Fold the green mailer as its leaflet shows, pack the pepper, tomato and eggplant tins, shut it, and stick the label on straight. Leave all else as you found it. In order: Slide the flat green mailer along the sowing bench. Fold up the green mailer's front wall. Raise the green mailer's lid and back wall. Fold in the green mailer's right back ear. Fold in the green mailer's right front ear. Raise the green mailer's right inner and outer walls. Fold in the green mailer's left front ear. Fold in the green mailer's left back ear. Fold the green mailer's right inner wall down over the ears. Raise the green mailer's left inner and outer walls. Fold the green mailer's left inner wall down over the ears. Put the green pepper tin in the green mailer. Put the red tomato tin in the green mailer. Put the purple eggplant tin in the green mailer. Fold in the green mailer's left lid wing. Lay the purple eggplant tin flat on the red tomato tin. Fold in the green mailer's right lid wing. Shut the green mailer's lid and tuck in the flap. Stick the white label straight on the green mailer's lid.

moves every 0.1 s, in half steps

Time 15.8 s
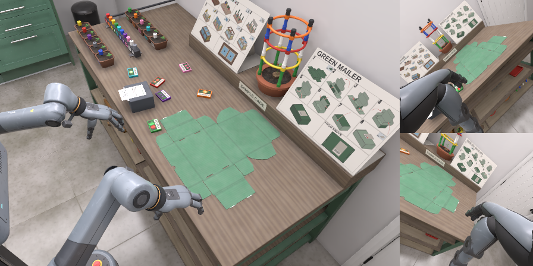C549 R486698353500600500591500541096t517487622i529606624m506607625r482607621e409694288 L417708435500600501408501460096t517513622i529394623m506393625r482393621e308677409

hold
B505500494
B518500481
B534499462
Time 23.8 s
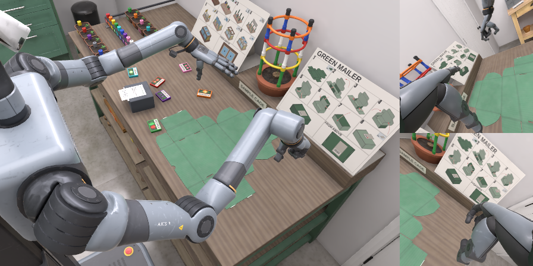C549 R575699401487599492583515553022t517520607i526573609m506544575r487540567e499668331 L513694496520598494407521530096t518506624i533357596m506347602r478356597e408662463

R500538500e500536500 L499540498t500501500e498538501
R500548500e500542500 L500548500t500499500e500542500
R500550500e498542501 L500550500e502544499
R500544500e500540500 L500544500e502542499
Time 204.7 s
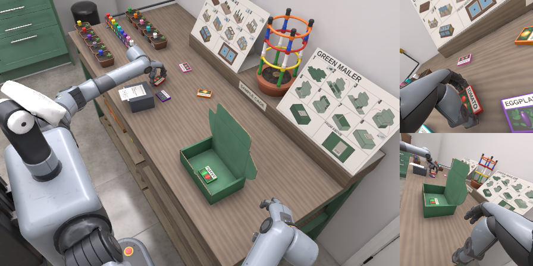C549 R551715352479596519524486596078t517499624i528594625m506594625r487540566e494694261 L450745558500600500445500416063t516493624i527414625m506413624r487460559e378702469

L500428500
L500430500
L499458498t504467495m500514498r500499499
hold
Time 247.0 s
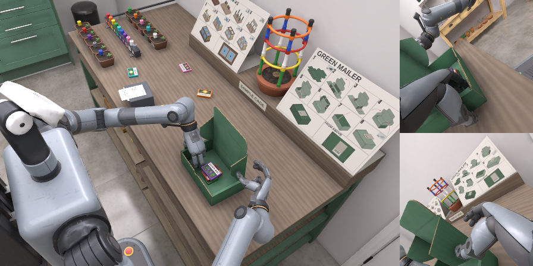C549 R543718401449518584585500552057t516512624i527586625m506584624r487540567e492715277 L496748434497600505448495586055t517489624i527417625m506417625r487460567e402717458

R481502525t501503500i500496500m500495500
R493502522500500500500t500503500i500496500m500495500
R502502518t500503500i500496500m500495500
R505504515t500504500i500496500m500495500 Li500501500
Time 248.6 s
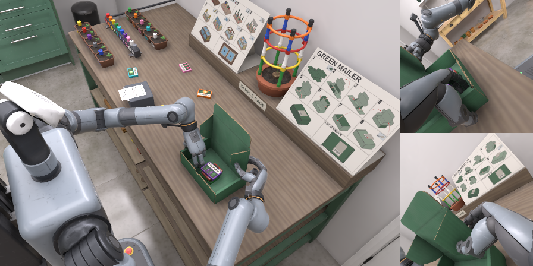C549 R542718409449518584585500552023t517523623i525563624m506564623r487541565e495715281 L496748434498600505448495585056t517489624i527417625m506416625r487460567e402717458

R499502509t503529492i499486495m500487495r500500497
R499500509t502522493i499485495m500486495r500500497
R498500507t501514496i499486496m500487495r500500497
R498500507t501512496i499487496m500488496r500500497
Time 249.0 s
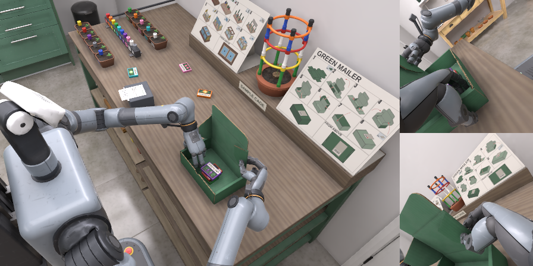C549 R542718410449518584585500552000t518537620i524553622m506555621r487540562e495715282 L496748434498600505448495585056t517489624i527417625m506417625r487460567e402717458

R498502507t501514495i499488496m500488496r500500497 Lm500497501
R496502508t502517494i499488496m500488496
R496502508t502518493i499487496m500488495r500501497
Rt502520493m500487495
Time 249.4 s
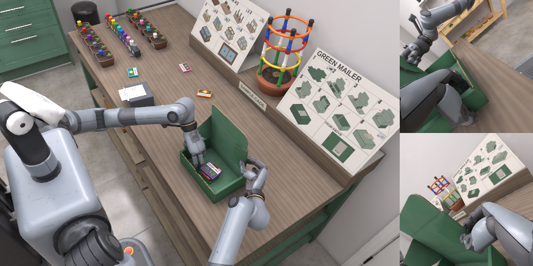C549 R542718410449518584586500552000t517536621i524551623m506553622r487541558e496715283 L496748434498600505448495585055t517489624i527417625m506418624r487460567e402717458

Lm500495502
Rt502520492m500488494r500501499
hold
hold
R492502503t501511497i499494498m500494497 Lt500506500i501493500m500488501
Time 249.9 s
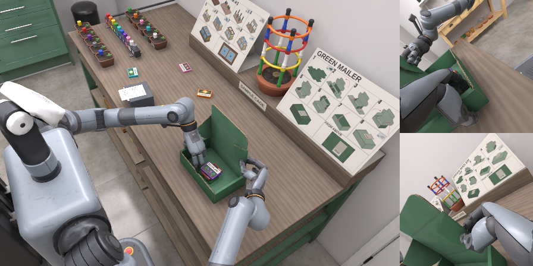C549 R542717410449518584586500552000t517536621i524551623m506553623r487542557e496715283 L496748434498600505448495585055t517490624i527417625m506418625r487460567e402717458

R491502499t500500501i500499500m500499500 Lt500509500i501490500m500485501
R490502497t500499500i500501500m500501500 Lt500509500i501489500m500484501
R492504496t500498500i500501500m500501500 Lt500503500i501492500m500486501
R496504493t500498499i500501499m500501499 Lt500499500
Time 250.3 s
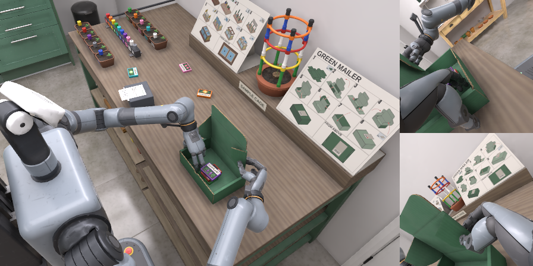C549 R541718409449518584585500552006t517533622i524555625m506557624r487542557e495715281 L496748434498600505448495585074t517498624i528406625m506408624r487460567e402717458

R498502488t500498499i500501499m500501499 Li500502500m500491501
R501502485t500491500i501510499m500510499r500499504 Li500504500
R506502481t501483502i502518500m500518500r500498506 Lm500497501
R511502477t501478501i502524499m500522499r500498506 Lm500501501
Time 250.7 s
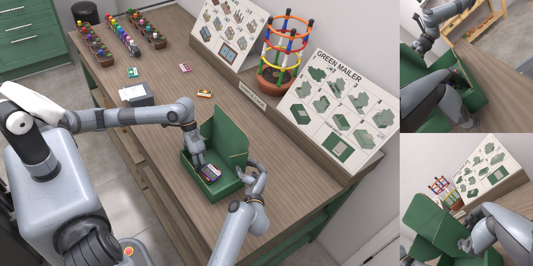C549 R541718405449518584585500552034t517520623i526569624m506571624r487540561e494715279 L496748434498600504448495585074t517497624i528409625m506401624r487460567e402717458

R517502475t500487501i501515500m500511501r500499505 L497506503m500503501
R522502478t500497500i500504500r500500504 L487476505502492506500m500504501
R528500478497500499500t500504500i500498501m500498501 L479440505502488506500m500506501
R530496469489494491500t500505500 L480412503503492501500m500506500
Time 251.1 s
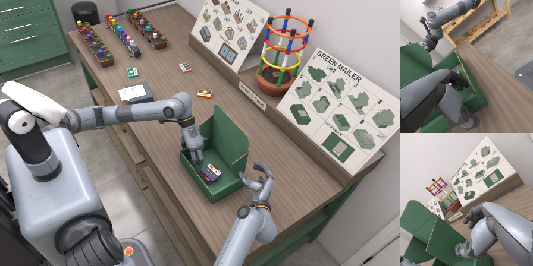C549 R547718400448520583585500553047t517514623i526578624m506578625r487540566e493715278 L493740435496600505444494582072t517496624i528410625m506406625r487460567e400716459

R530488458480488484500r500500501 L482408504500496500500
R528480459476486479500e529452486 L480420515495490504500
R523470469476488474500 L474436530489482506500
R513456483478492472500 L467458541485474505500m500501500
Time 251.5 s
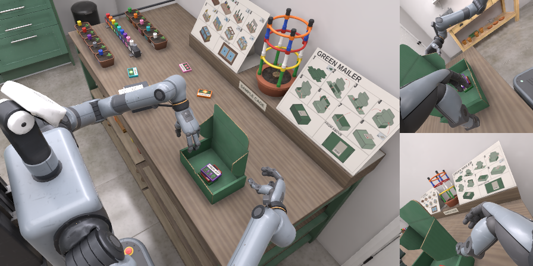C549 R552714391447542573580496560044t517516623i526577625m506577625r487540567e498707275 L488723439494600499436496577070t517496624i528410625m506409625r487460567e399711463

R504444494480496471500 L465476546481470506500e460508499
R500438500481498468500 L470486542481468506500
R501438502481498468500 L478492535483466506500
R501438502481500468500 L486496528487466505500
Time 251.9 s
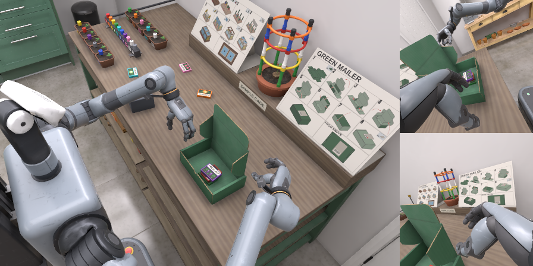C549 R553702391458564564577487563044t517516623i526577625m506577625r487540567e503696272 L482721447492598484419503558070t517496624i528410625m506410625r487460567e390713463

R498438501481500468500 L493496522486466503500
R496436501481498470500 L495498516488464502500
R495438504481498470500 L498500513489464504500
R493442511481500468500 L501502510489466504500
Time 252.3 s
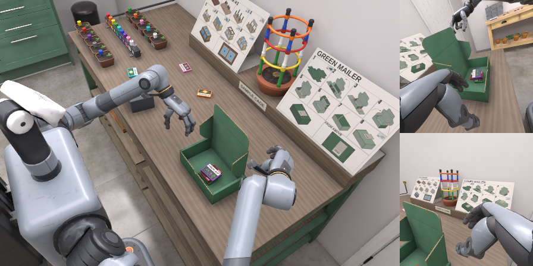C549 R553689391475580554572479566044t517516623i526577625m506577625r487540567e507686273 L482720450495596473406505535070t517496624i528410625m506410625r487460567e384715461

R486446522481500468500 L503502509490466501500
R471454539481502470500 L503504508490464501500
R456462557482504472500 L504504507490464501500
R443474574483504476500 L506504506491464503500
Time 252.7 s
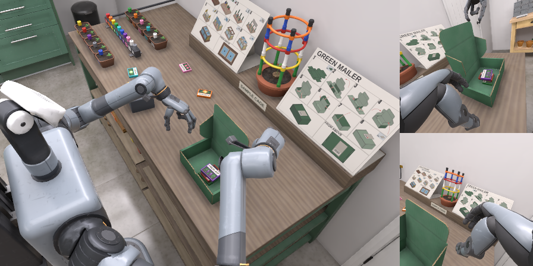C549 R547680400495591542568473568044t517516623i526577625m506577625r487540567e512680280 L483721451503594466400506508070t517496624i528410625m506410625r487460567e380718458

R436486585487506479500 L506504504491464503500
R435492588487506481500 L508504504490464501500
R433490588488506483500 L507504502490464501500e493520479
R432490586489506480500 L509504501490464501500
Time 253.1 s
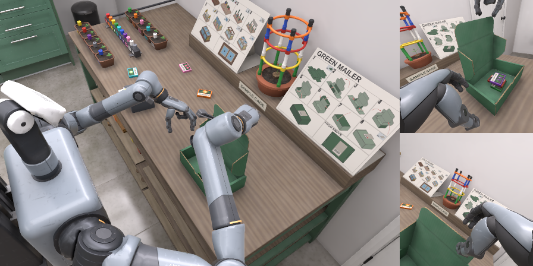C549 R534678419509594533567469567044t517516623i526577625m506577625r487540567e519678300 L485721451512591460402504480070t517496624i528410625m506410625r487460567e377721455

R432492586489506480500 L508506499492464503500
R434492586487508481500e501464616 L508508499492464503500
R438492580488506483500 L510508499490464501500
R460494550494504489500 L513508495490464501500
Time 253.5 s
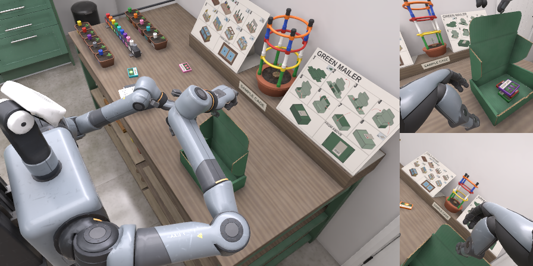C549 R521676436524594524566466567044t517516623i526577625m506577625r487540567e519672324 L487723451522588458411500454070t517496624i528410625m506410625r487460567e377724451

R487498517 L516510492492466503500
L522516484492468503500
L530520475492470503500
L535528467496482501500
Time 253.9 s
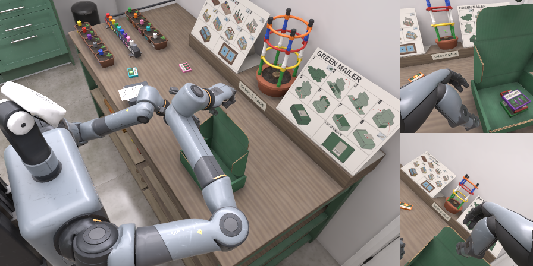C549 R521676436524594524567466566044t517516623i526577625m506577625r487540567e519671327 L493726447530586459424496435070t517496624i528410625m506410625r487460567e380728447

L536530464
L523520475
hold
hold
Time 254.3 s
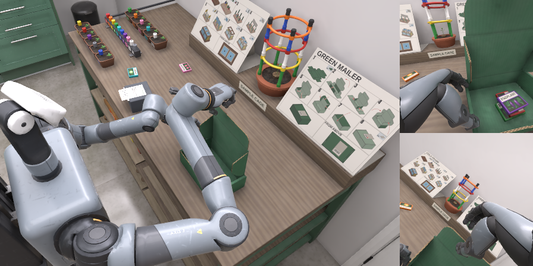C549 R521676436524594524567466566044t517516623i526577625m506577625r487540567e519671326 L497730443530586460424496435070t517496624i528410625m506410625r487460567e384730445

hold
hold
hold
R499498498
hold
